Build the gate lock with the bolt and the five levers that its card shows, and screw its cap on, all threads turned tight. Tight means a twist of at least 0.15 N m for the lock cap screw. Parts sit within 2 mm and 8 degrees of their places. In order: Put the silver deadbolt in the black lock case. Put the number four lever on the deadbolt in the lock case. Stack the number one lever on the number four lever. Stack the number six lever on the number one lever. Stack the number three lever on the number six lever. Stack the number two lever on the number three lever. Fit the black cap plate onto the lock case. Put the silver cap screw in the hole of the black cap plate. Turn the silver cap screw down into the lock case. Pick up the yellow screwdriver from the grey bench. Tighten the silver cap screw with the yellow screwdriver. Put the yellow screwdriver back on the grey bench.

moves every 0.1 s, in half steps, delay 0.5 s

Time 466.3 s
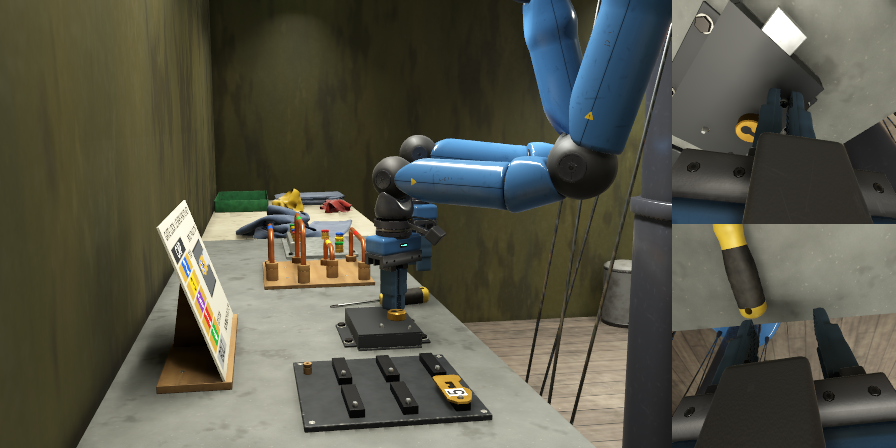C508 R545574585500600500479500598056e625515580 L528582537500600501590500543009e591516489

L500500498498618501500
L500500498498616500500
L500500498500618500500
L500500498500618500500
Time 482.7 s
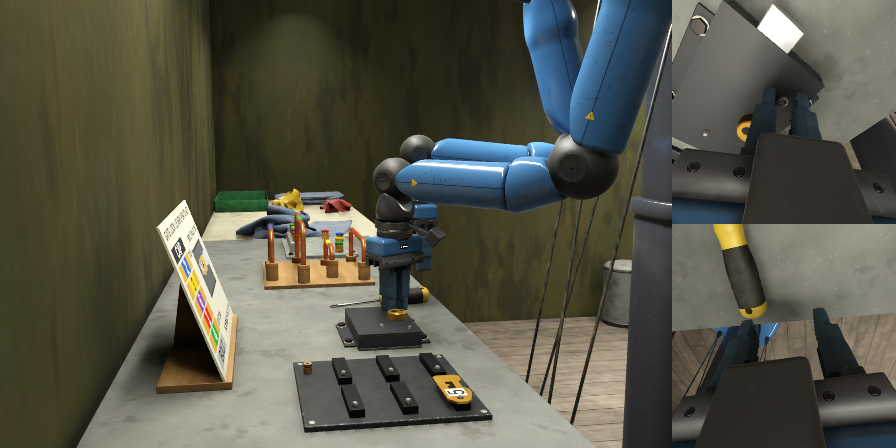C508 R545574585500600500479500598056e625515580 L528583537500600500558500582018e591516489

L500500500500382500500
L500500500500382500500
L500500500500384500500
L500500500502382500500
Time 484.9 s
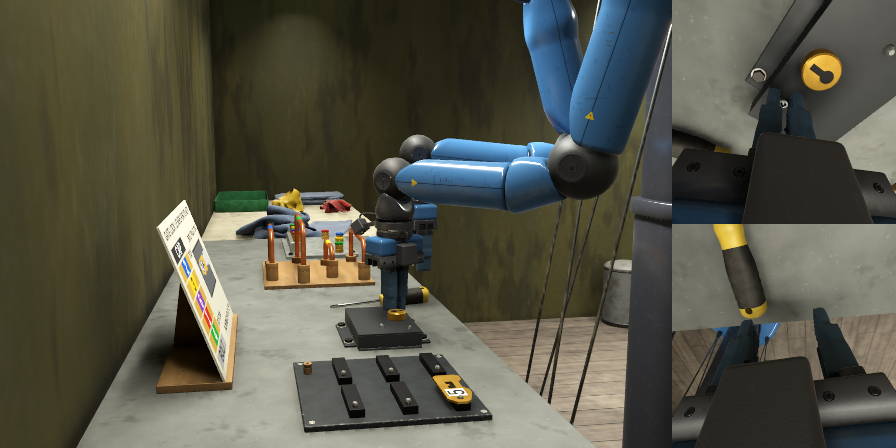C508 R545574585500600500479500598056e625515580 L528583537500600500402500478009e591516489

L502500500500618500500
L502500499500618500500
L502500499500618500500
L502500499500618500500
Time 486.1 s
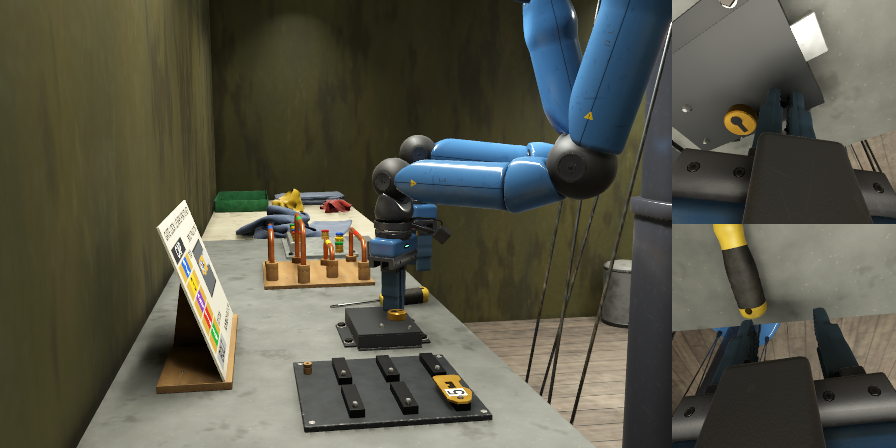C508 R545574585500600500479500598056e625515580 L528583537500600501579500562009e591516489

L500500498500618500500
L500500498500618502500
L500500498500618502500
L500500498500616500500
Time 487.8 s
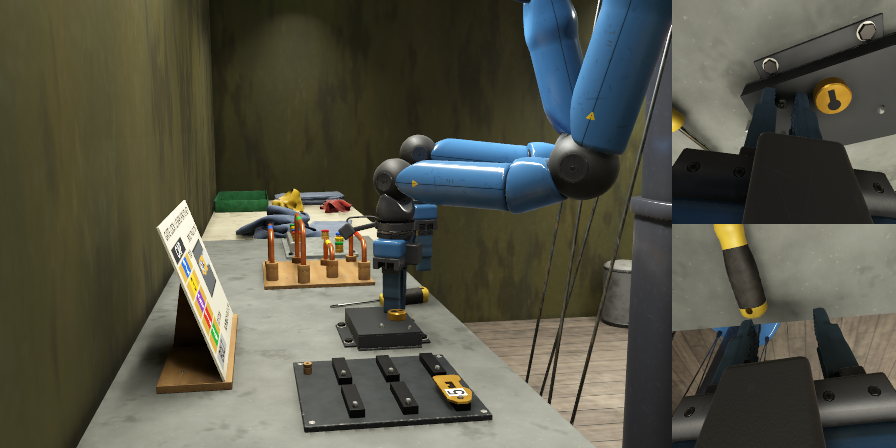C508 R545574585500600500479500598056e625515580 L528583537500600500458500409018e592517488

L500500500500450500500
L500500500500400500500
L500500500500384500500
L500500500500382498500
L500500500500382498500
L500498500500384500500
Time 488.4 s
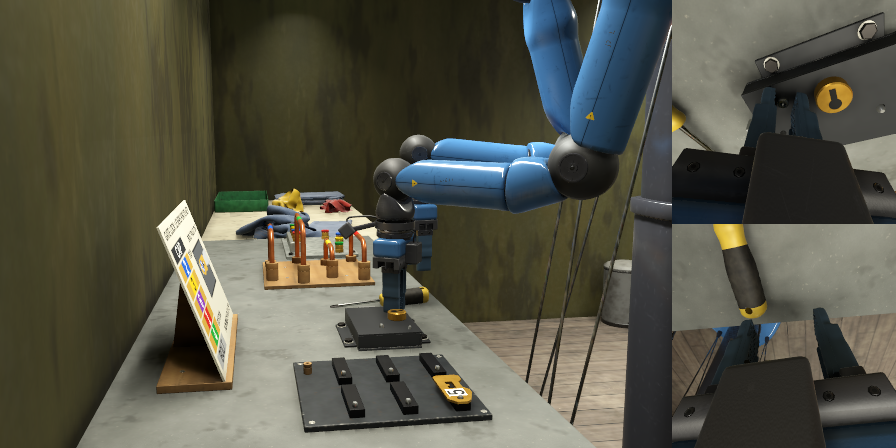C508 R545574585500600500479500598056e625515580 L528583537500600501463500407018e592516489

L500500500500382500500
L502500499500382500500
L500500500500382500500
L500500500500382500500
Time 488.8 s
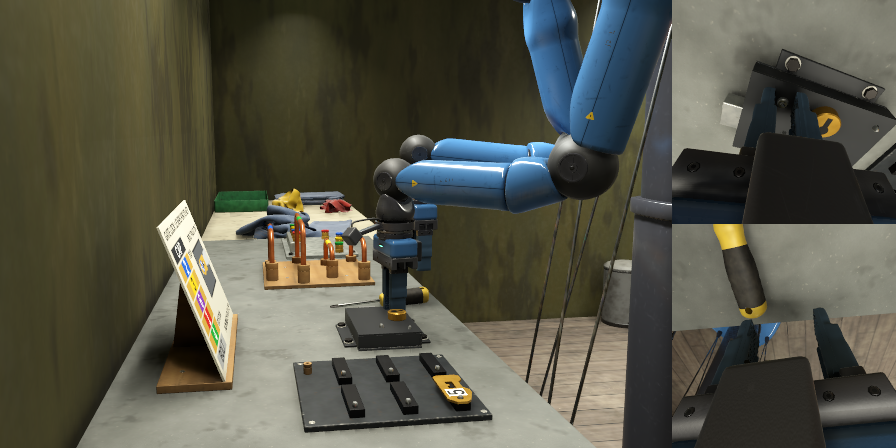C508 R545574585500600500479500598056e625515580 L528583537500600501549500413018e591516489

L500498500500382498500
L500498500500382498500
L500500500500382500500
L500500500500384500500
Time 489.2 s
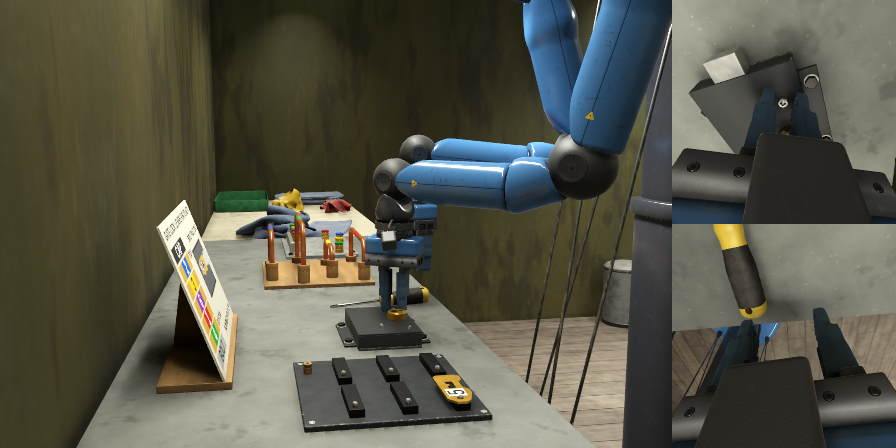C508 R545574585500600500479500598056e625515580 L528583537499600500600501495018e592516489

L500500500500384500500
L500500500500382500500
L502500500500382500500
L500500500500382500500
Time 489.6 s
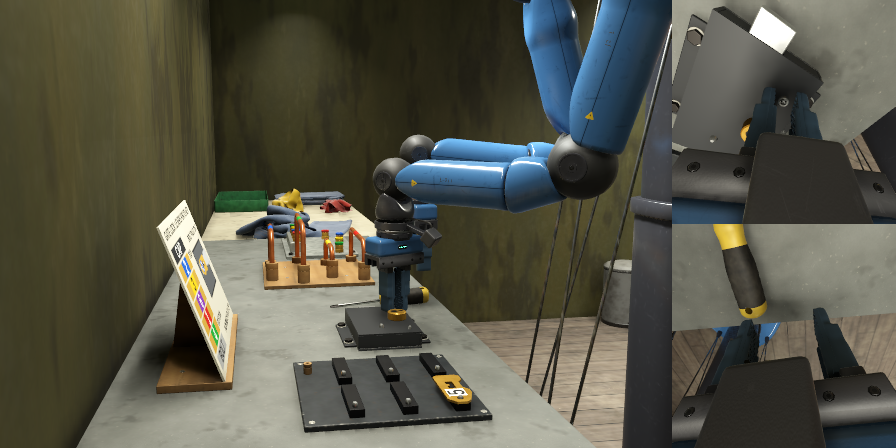C508 R545574585500600500479500598056e625515580 L528583537500600500574500567018e591516489

L500500500500382500500
L500498500502390500482
L500498500502432500500
L500500498500476500500
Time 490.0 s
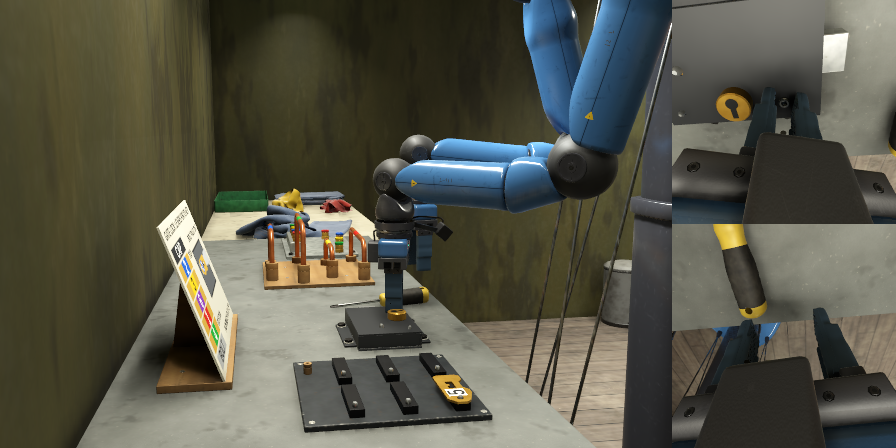C508 R545574585500600500479500598056e625515580 L528583537500600500494500600018e591516489

hold
hold
hold
hold
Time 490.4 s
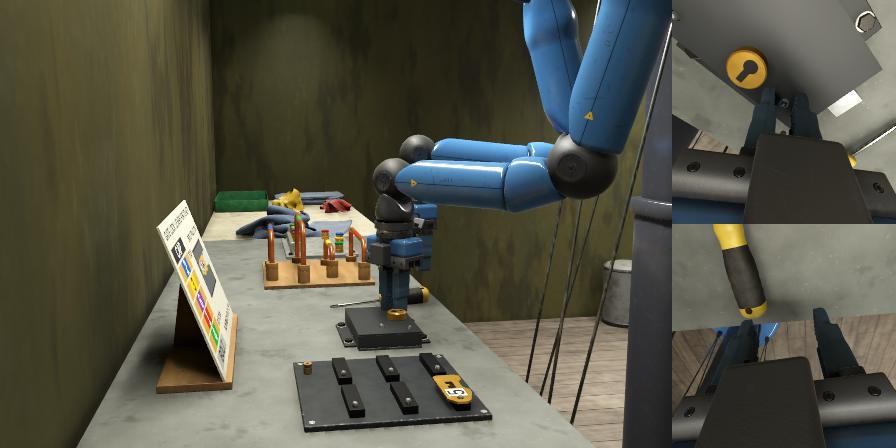C508 R545574585500600500479500598056e625515580 L528583537500600500421500561018e591516489

hold
L502500500500550500500
L502500500500600500500
L502500499500616500500
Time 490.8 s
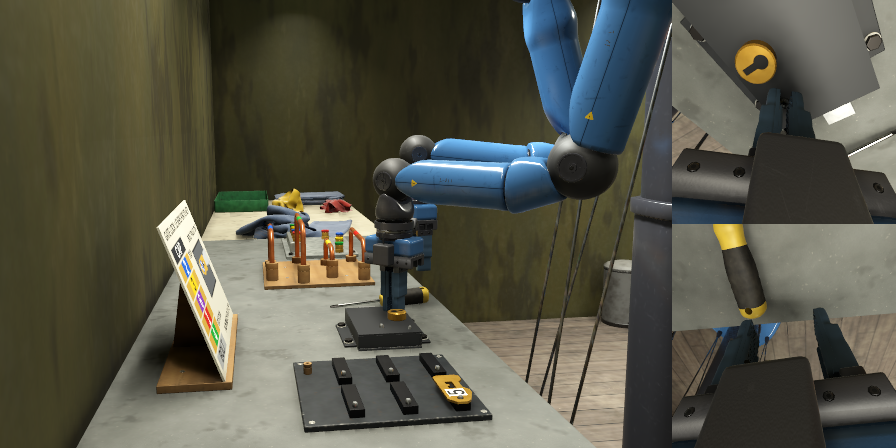C508 R545574585500600500479500598056e625515580 L528583537500600500420500560009e591516489

L502500499500618500500
L502500499498618500500
L502500499498618500500
L502500499498618500500
L502500499500618500500
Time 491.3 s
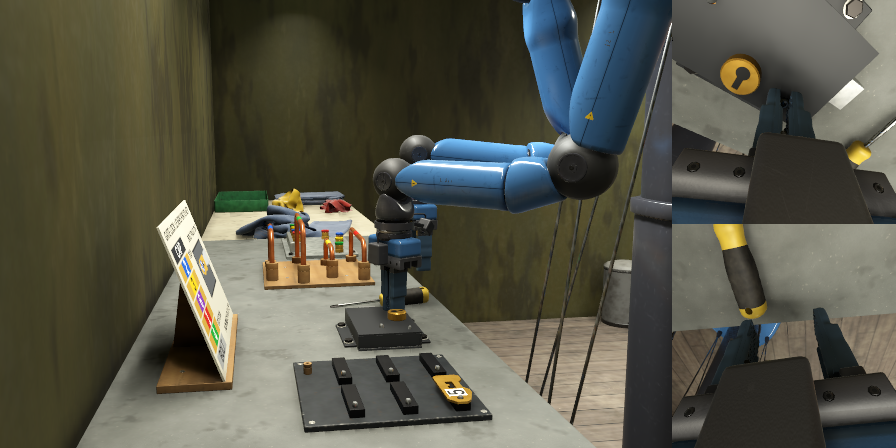C508 R545574585500600500479500598056e625515580 L528583537500600501468499595009e592516489

L502500499500618500500
L502500499498618500500
L502500499498618500500
L502500499500618500500
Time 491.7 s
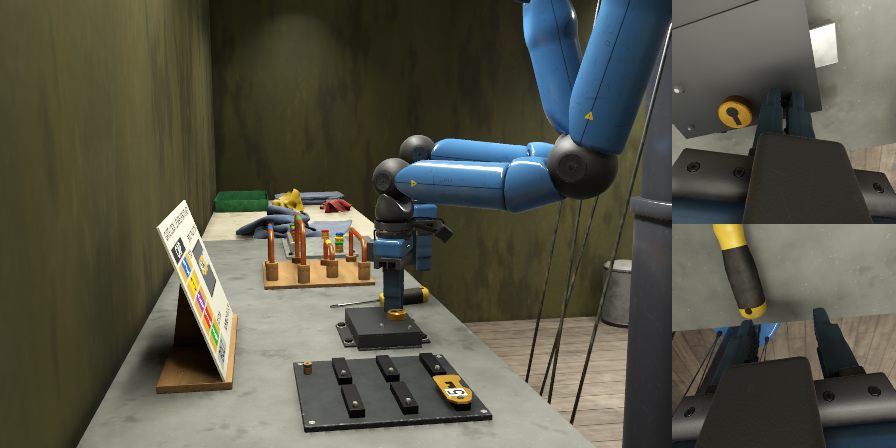C508 R545574585500600500479500598056e625515580 L528583537500600500554500584009e591516489

L500500498500618500500
L500500498500618500500
L500500498500618502500
L502500499500620502500
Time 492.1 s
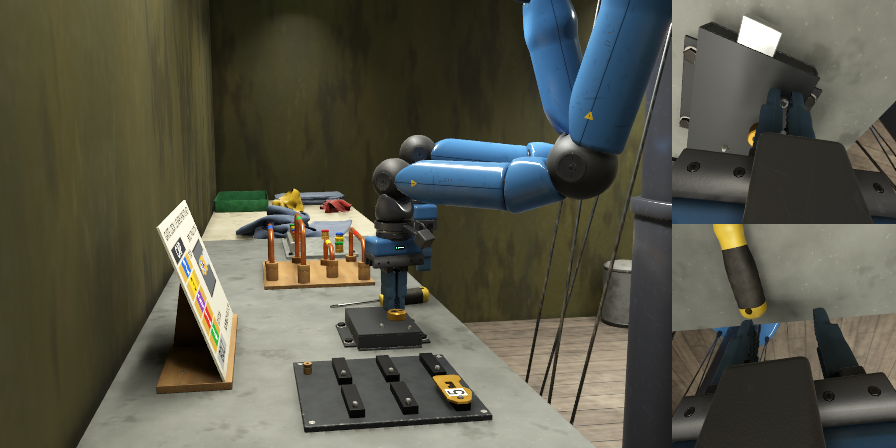C508 R545574585500600500479500598056e625515580 L528583537500600500599500511009e591516489

L502500499500620500500
L502500499498618500500
L502500499498618500500
L502500499500610500510
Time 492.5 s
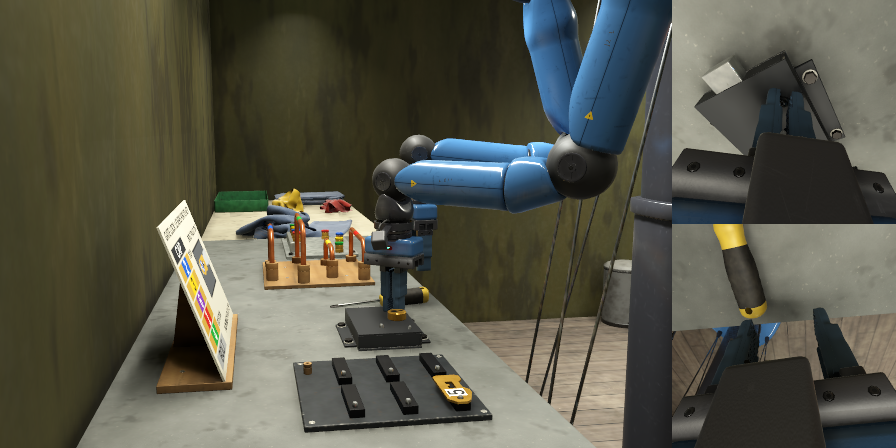C508 R545574585500600500479500598056e625515580 L528583537500600500571501429009e591516489

L500500498500570500508
hold
L500500500500504500500
hold
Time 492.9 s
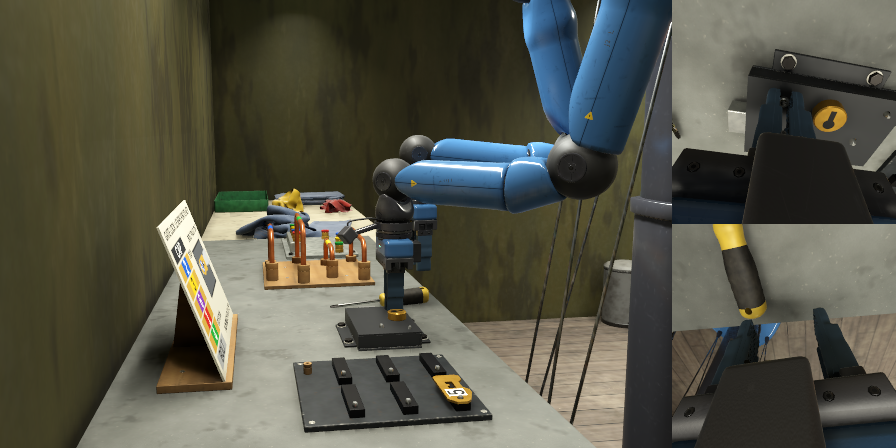C508 R545574585500600500479500598056e625515580 L528583537500600500488500401009e591516489

hold
hold
hold
hold
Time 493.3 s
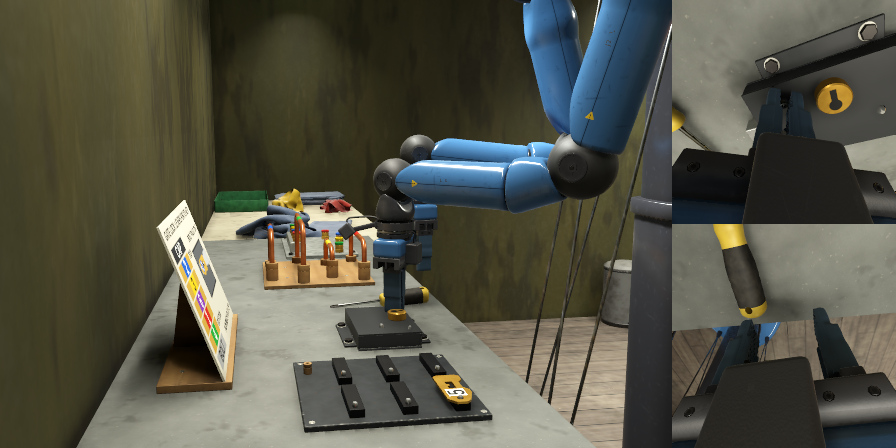C508 R545574585500600500479500598056e625515580 L528583537500600500459500409009e591516489

hold
R490506489497500514500 L500482500
R481512477495500530500 L500464498500498500500
R472516464490500547500 L501460488500482500503
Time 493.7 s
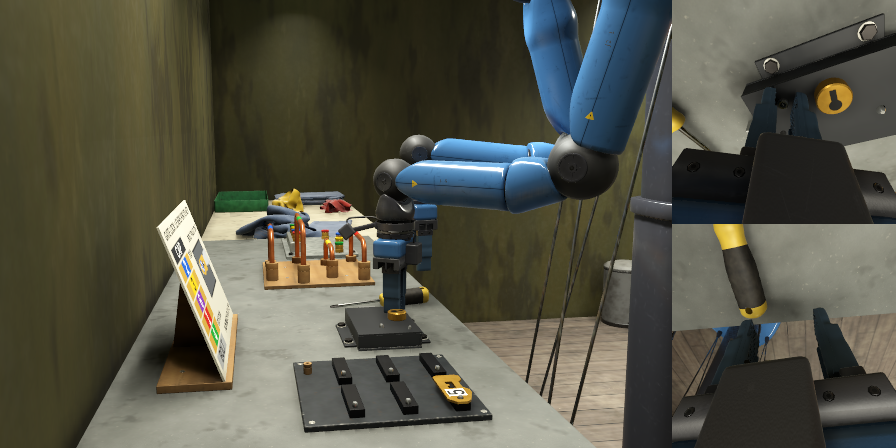C508 R545574585500600500479500598056e625515580 L528583537500600500459500409017e591516489

R464518454487500561500 L503462480500466500505
R465514456488500557500 L504468474500446500500
R473510467491500543500 L504482468500422500509
R482506481495500528500 L503490464500406500500
R494502492 L501492461500402498503
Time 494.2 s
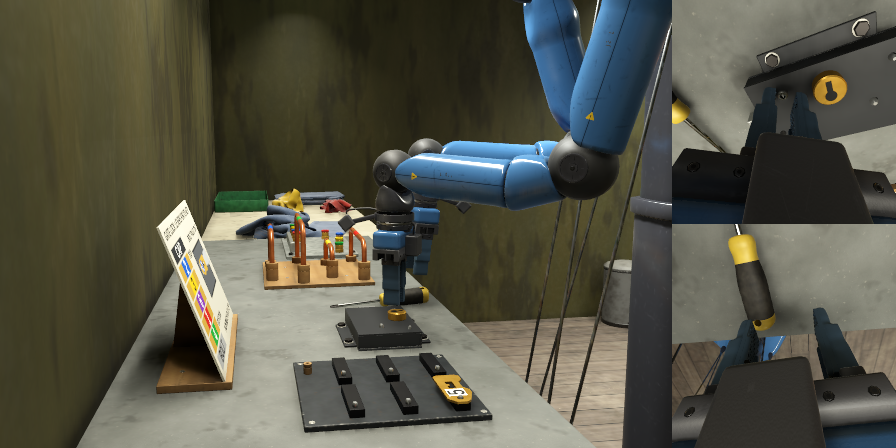C508 R540577579474596495479500598056e632512581 L528576535500600500467500405017e592517488

R499498498499500504500 L502494459500402498500
L505494456498402500503
L507494456498402500500
L504492458500402500503
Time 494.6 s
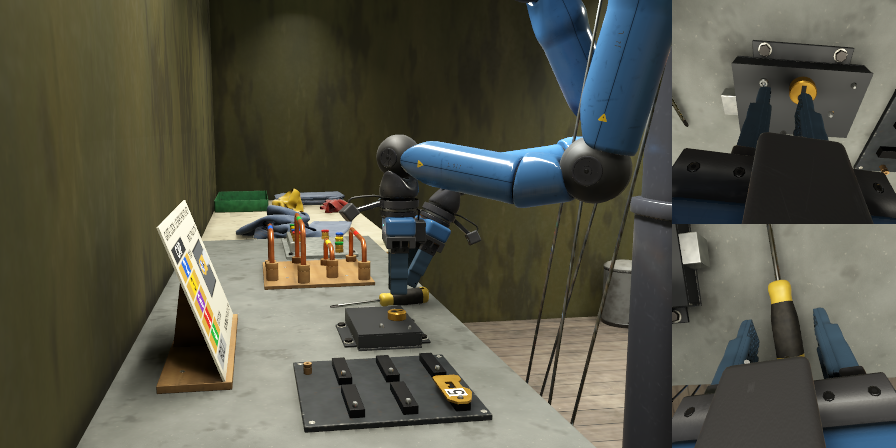C508 R535579573450586490479500598056e641508585 L529573529499600500518501402026e596518484

L504494458500402500500
L504494458500402500504
L504494458500402500500
L504492458500402500503
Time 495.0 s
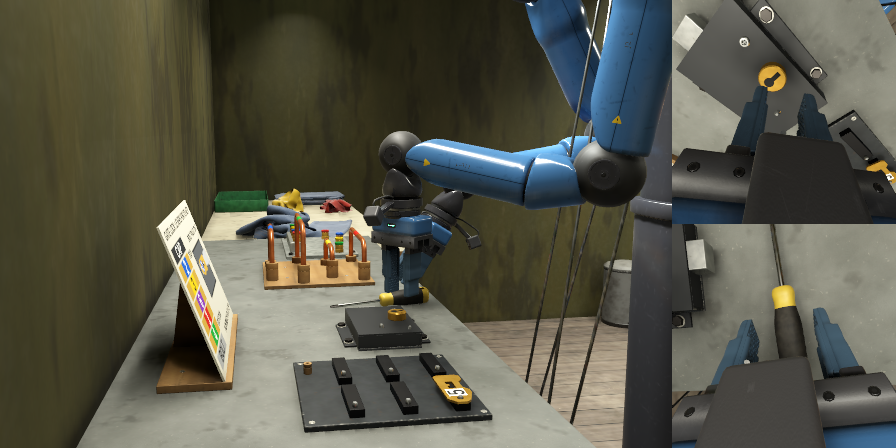C508 R535579573448585489479500598056e642507586 L530571520500600500581500441032e599519481

R500500500 L504492458500402498500
L504492458500402498503
L504494458498402500500
L504494458498402500503
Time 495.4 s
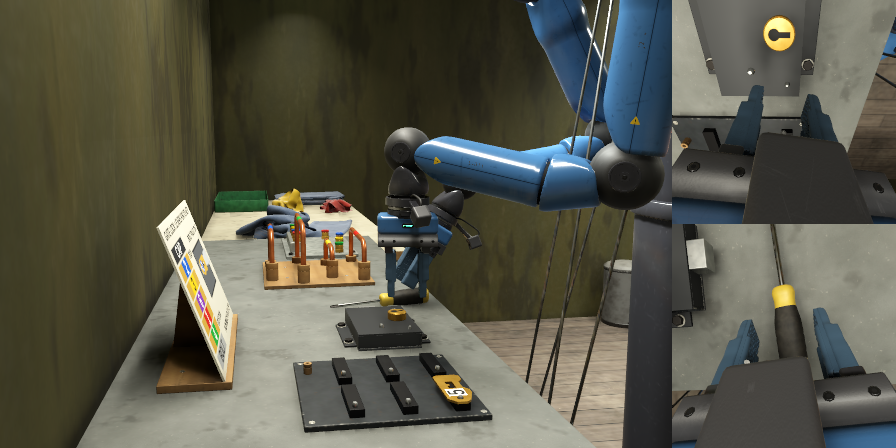C508 R535579573448585489479500598056e642507586 L531570510499600501599500512039e604519478

L504494460500404500500
L504494460500406500500
L504494466500422500500
R500500500 L501494478500446500500
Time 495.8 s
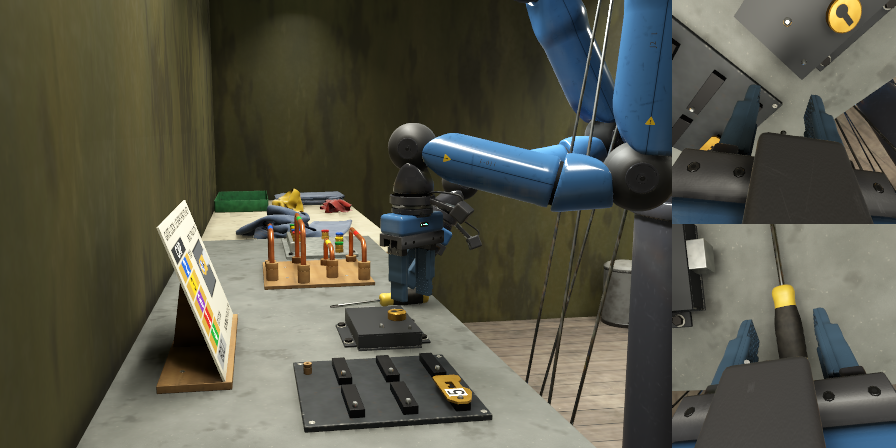C508 R535579573448585489479500598056e642507586 L532568501500600500564500577045e607519476

L501498488500470500500
hold
hold
R500502500
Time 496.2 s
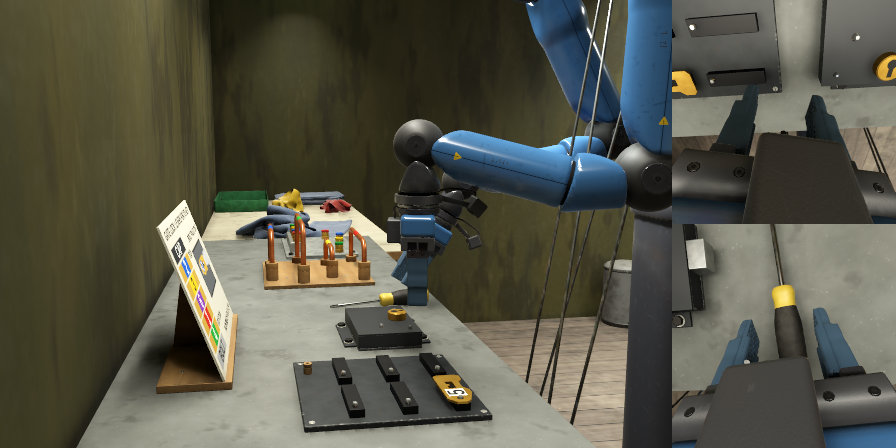C508 R535579573448585489479500598056e642507586 L533567492500600501501499600048e610519475

R498510501
R497518503500500500494
R498526501
R498532501500500500490
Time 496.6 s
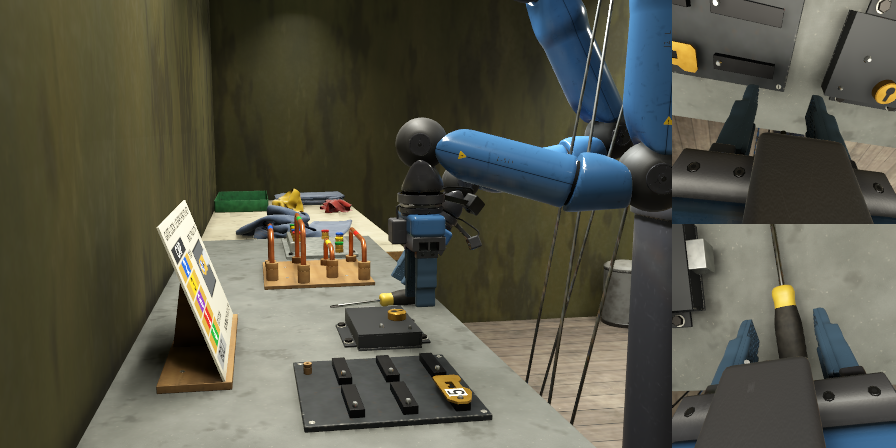C508 R535579573448585489479500598056e642507586 L533567491500600501488499599048e611519475

R498530501
R500522500
R500512500
hold
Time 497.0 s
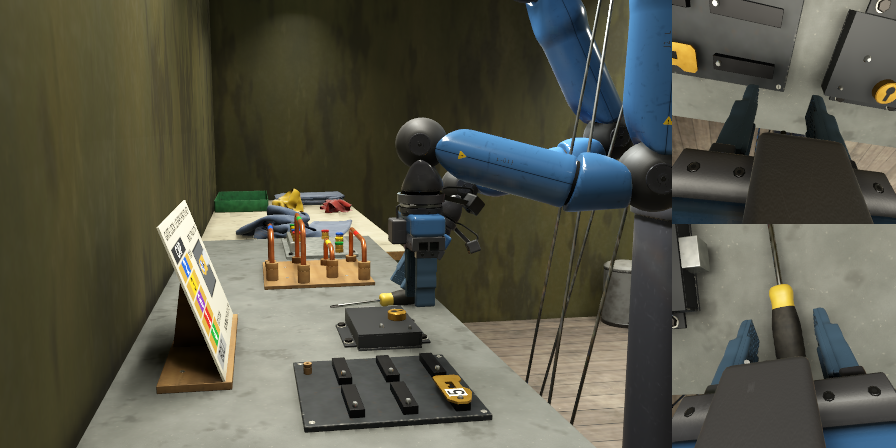C508 R535583574449585489479500598056e641508585 L533567491500600500488499599048e611519475

hold
R500498500500500500460
R500498500500500500460
R502500500500500500460
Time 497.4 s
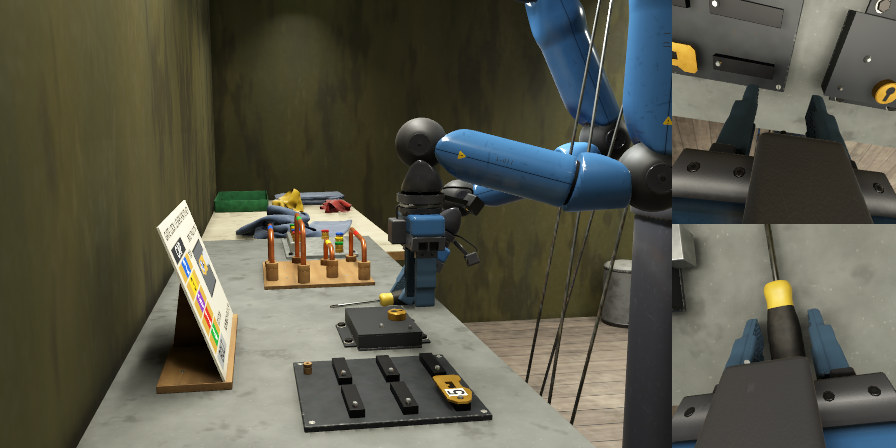C508 R534588574448585489479500598046e639509585 L533567491500600500488499599048e611519475

hold
R500500500500500500460
R500500500500500500490
R500500500500500500490
R500500500500500500490
hold
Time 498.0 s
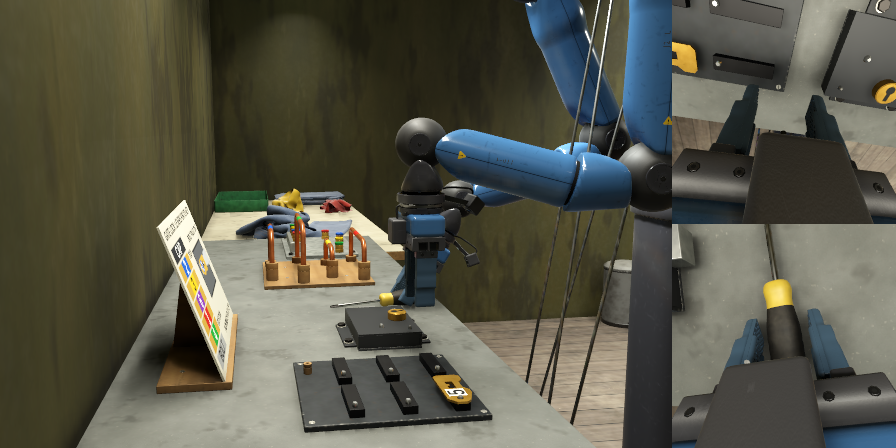C508 R534588574448585489479500598033e639509584 L533567491500600500488499599048e611519475

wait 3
R500490498500502498500
R501480496501506494500
R500468492501516488500
R499456487500530482500
R497452481501546478500
R498452475500558475500
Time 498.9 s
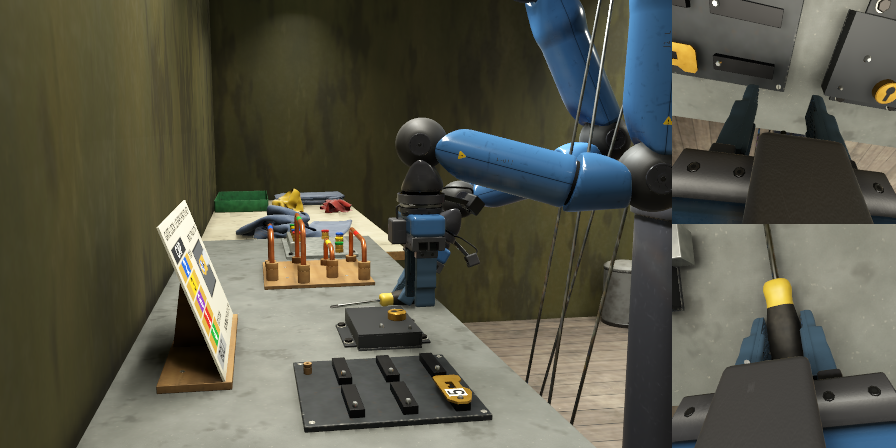C508 R534588574449585490480500598033e639509585 L533567491500600500488499599048e611519475

R498456468494564474500
R497460464490566473500
R498464460488566472500
R498464458484566473500
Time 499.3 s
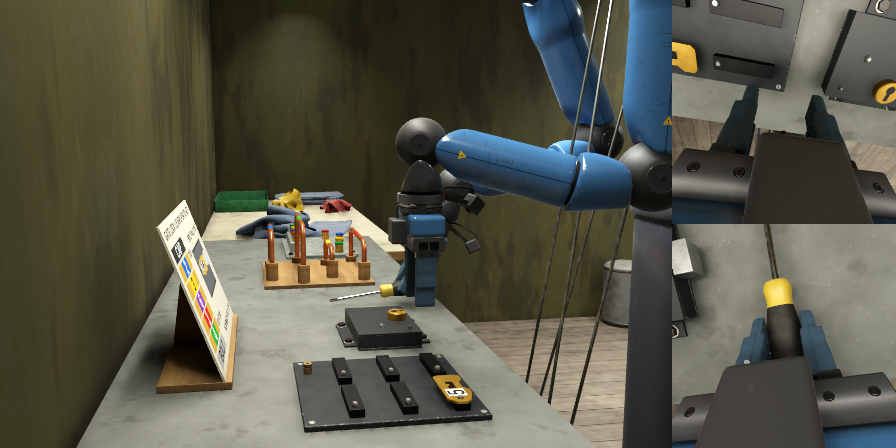C508 R535580572458591498497500600033e633511593 L533567491500600500488499599048e611519475

R497462456478564474500
R495462453474562473500
R491460452467560475500
R490456450462556478500
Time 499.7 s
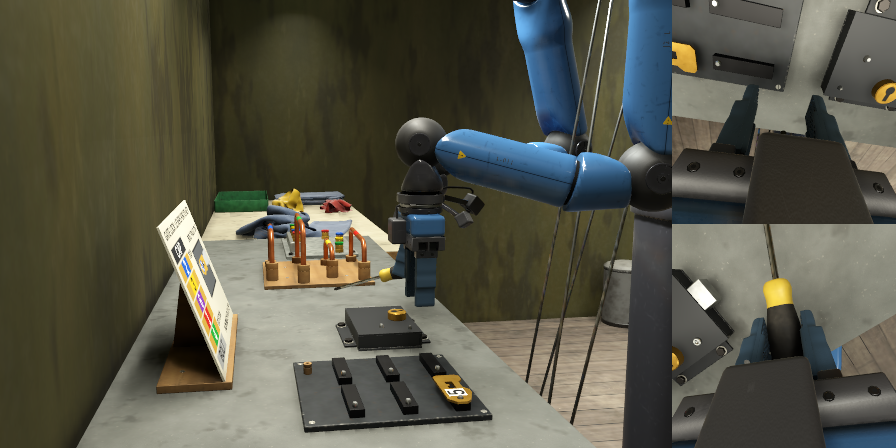C508 R534571565479597510544500590033e617517591 L533567491500600500488500599048e611519475

R488450448456552479500
R484446447449546481500
R483442451442534484500
R484440455435522486500
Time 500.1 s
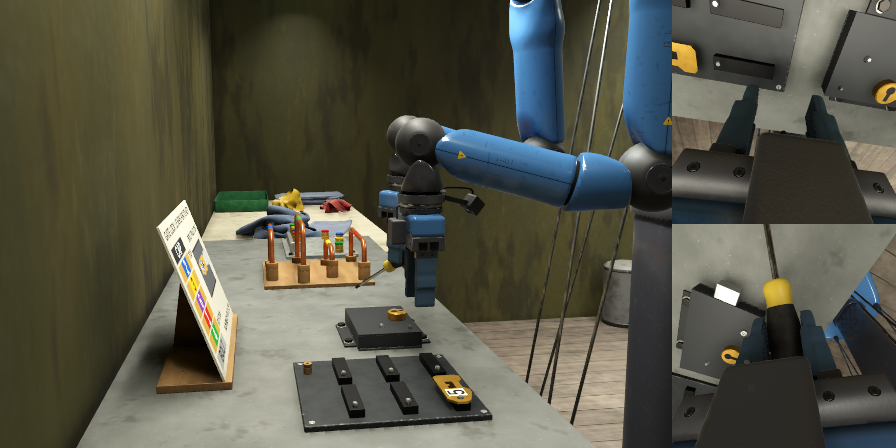C508 R533563554502600498581500558033e604519585 L533567491500600500488499599048e611519475

R488446464437508487500
R492456475443494488500
R498474485459490492500
R500490494474490496500
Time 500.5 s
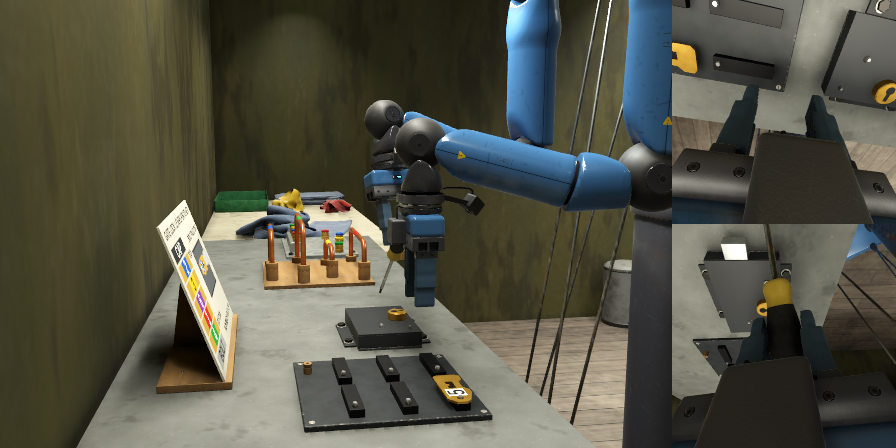C508 R530551543510591460597500524033e600519582 L533567491500600500488499599048e611519475

R502504499488494499500
R502510500
R502508499
hold
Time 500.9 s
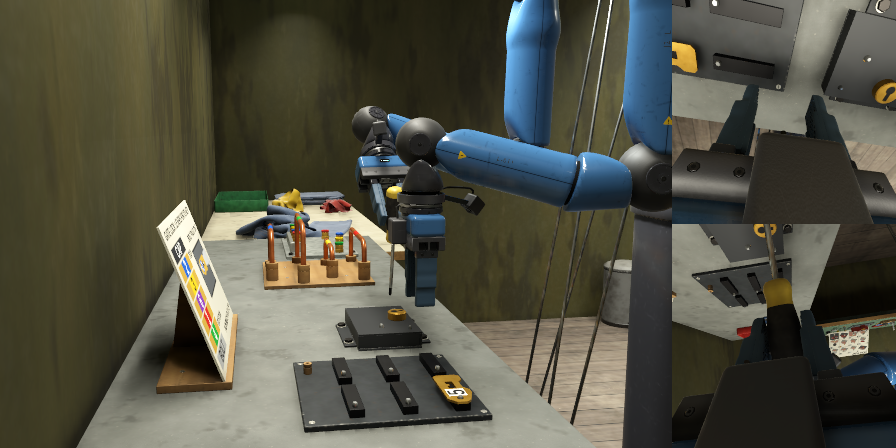C508 R528541536517564425598500521033e596519582 L533567491500600500488499599048e611519475

hold
hold
R500506500500500498500
R500512500
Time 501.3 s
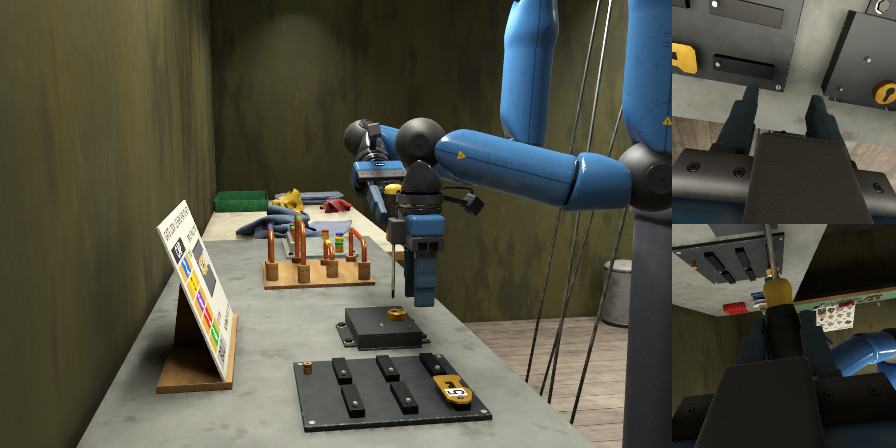C508 R528542536520558421597500525033e596519582 L533567491500600500488499599048e611519475

R498512501
R498512501
R500512500
R502512500
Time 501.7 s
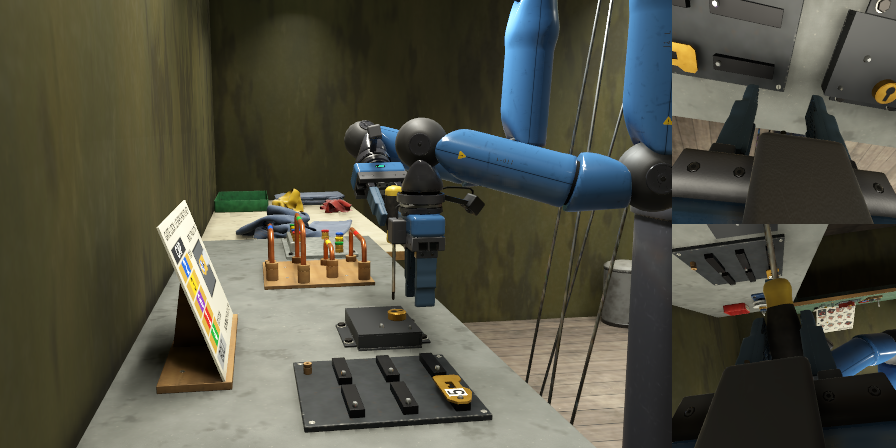C508 R528542536520558421597500525033e596519582 L533567491500600500488499599048e611519475

R502512500
R500510500
R498506500500500500500
hold
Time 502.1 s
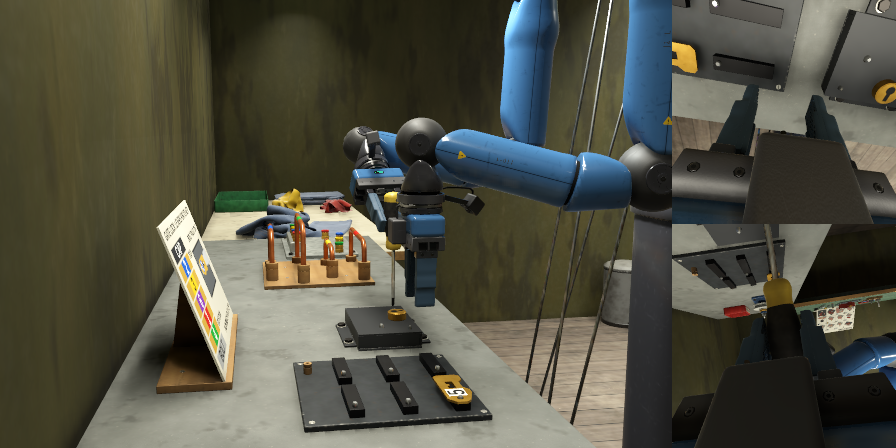C508 R528545536520558421597499525033e595519582 L533567491500600500488499599048e611519475

hold
R498506500500512500500
R498506500500522500500
R500506498502530500500
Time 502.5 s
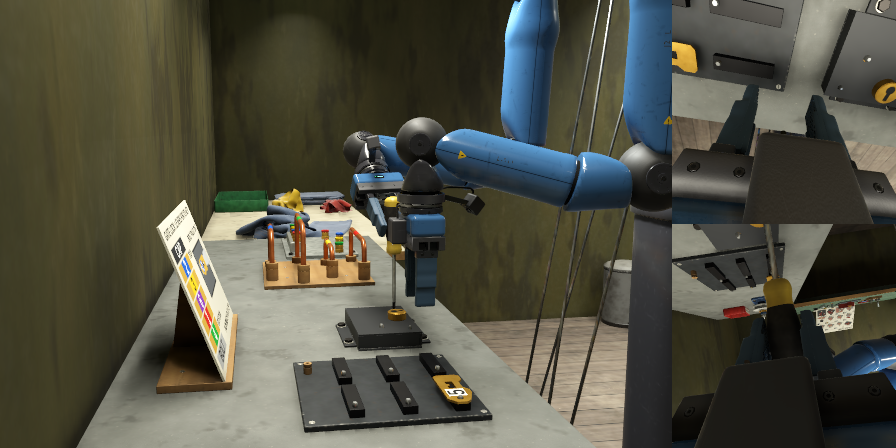C508 R528547536521557421597499525033e595519582 L533566491499600500488499599048e611519475

R499506498502534500500
R498506500500536500500
R498506500500536500500
R498506500500534498500
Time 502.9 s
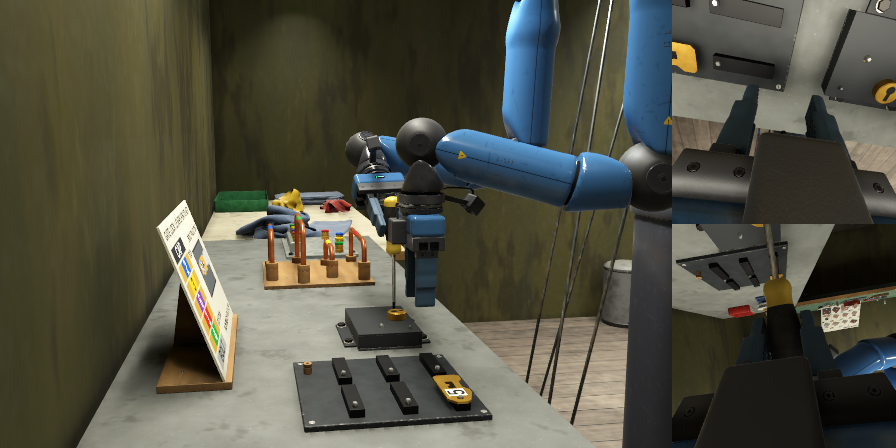C508 R528547536515557419599499517033e599519582 L533567491500600500488499599048e611519475

R498506500500534498500
R498506500500536498500
R498506500500536498500
R498506500502536499500
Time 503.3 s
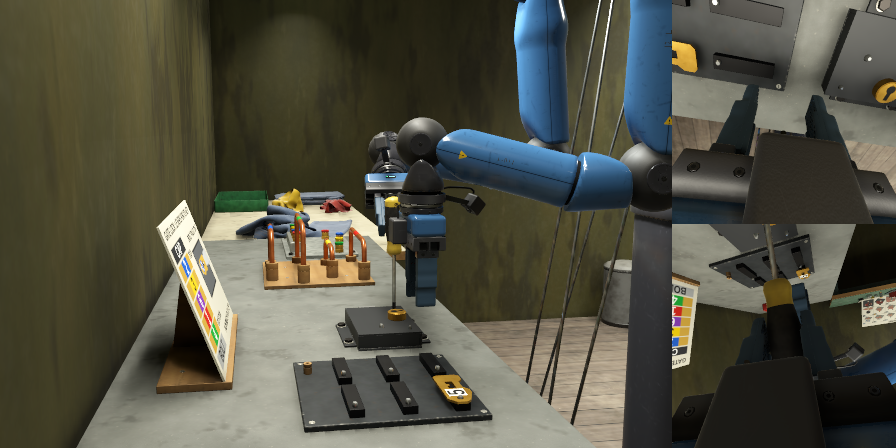C508 R528547536493557418600500491033e612518581 L533567491499600500488499599048e611519475

R498506500500536498500
R498506501500538498500
R500506502500538498500
R500506502500534498500
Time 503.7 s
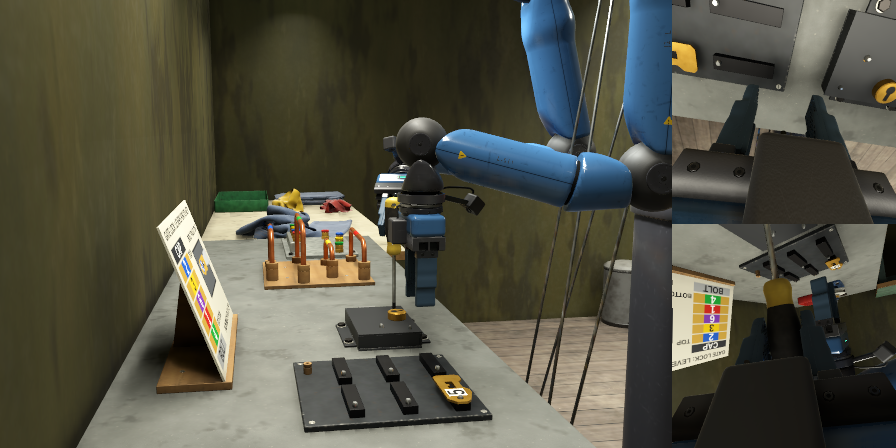C508 R527547536470557423593499463033e623515582 L533567491499600500488499599048e611519475

R499506504500528498500
R499504504501518496500
R500504502501508496500
hold
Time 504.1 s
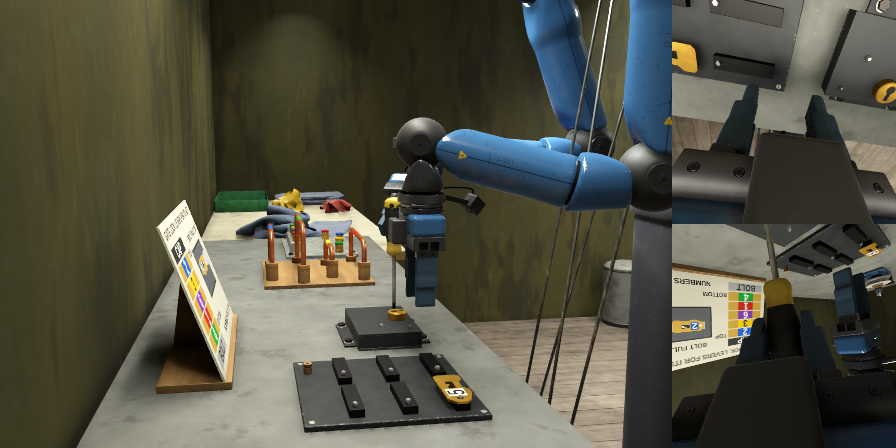C508 R527547536451556434580500440033e634511588 L533567491500600501488499599048e611519475

hold
R501504502500498498500
R501500502500492498500
R504486501503492497500
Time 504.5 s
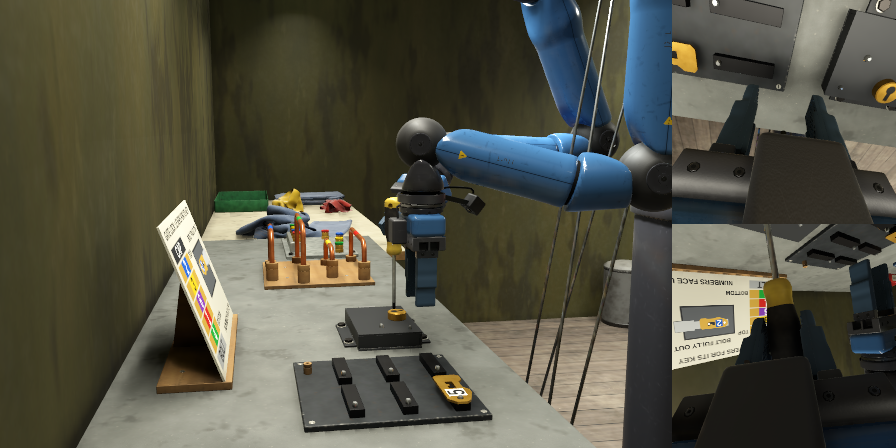C508 R527547536445557438575500433033e636510592 L533567491500600500488499599048e611519475

R504474501505490495500
R512480503517476488500
R520496511532458481500
R522514526540448479500
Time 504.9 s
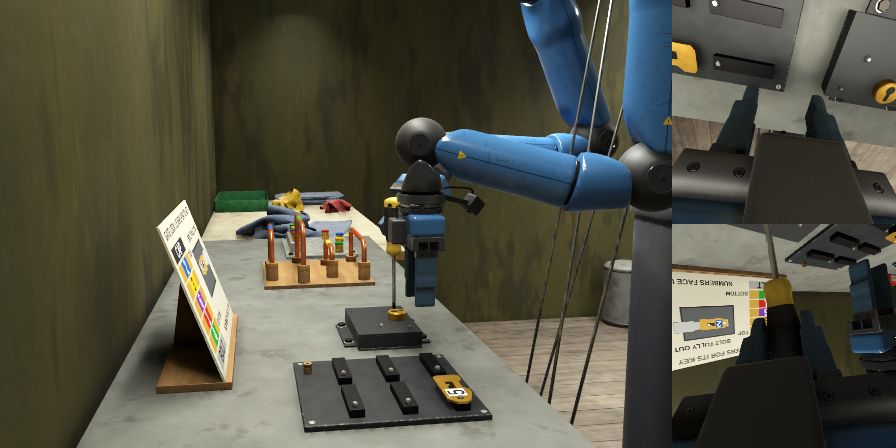C508 R527547536447557437576499435033e636510591 L533567491500600500488499599048e611519475

R521528538544442480500
R521534547545440486500
R520536550545438493500
R519538550544436497500
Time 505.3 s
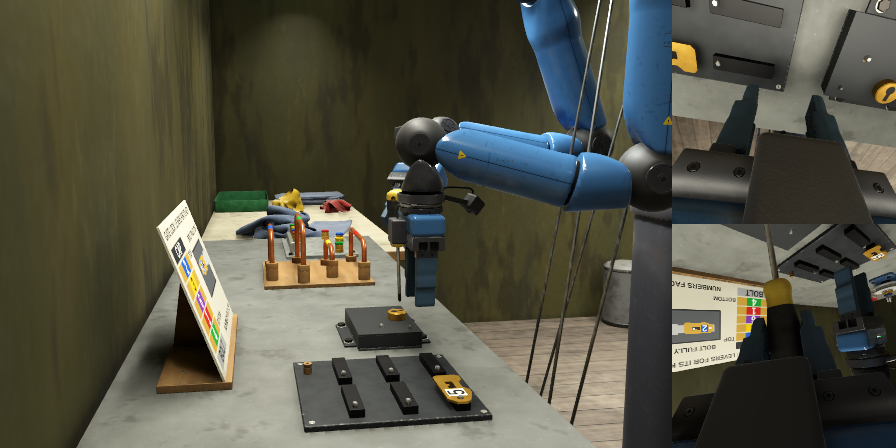C508 R530544537464569437587500450033e629513587 L533566491499600500488499599048e611519475

R515538549543436500500
R510538550539436508500
R507538547536434513500
R505538545533434516500
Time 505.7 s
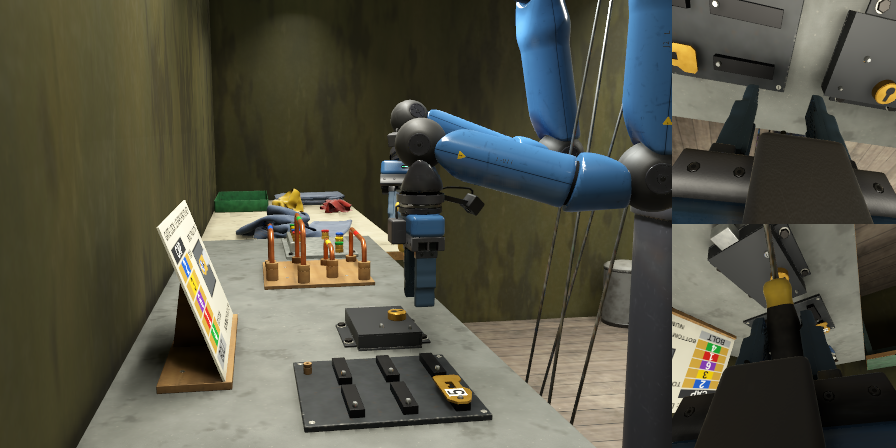C508 R534551547496590456600501493033e613518584 L533567491500600500488499599048e611519475

R502536542530434520500
R501536539527434523500
R497536536525434525500
R496536532520434528500
